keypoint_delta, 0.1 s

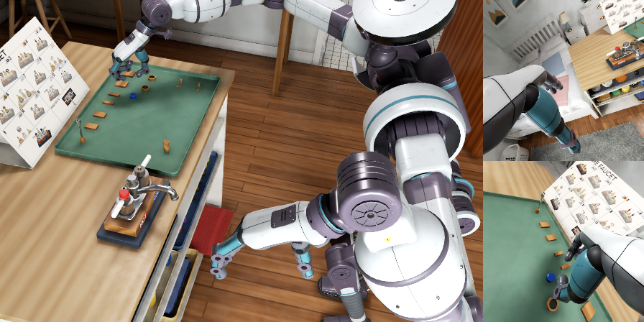R -319 1004 1460, 1 100 0, -88 1 -47, 20, tips 24 30 133, 25 86 135, 9 54 92. L 84 698 489, -1 100 0, 100 1 -6, 119, tips 21 14 152, 30 -130 154, 6 -130 154. Camera 1927, 4 68 73, 100 -6 0

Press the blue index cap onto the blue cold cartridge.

R498529519503500502495500498t500500500i500500500m500500500 L500500500499501499499501500
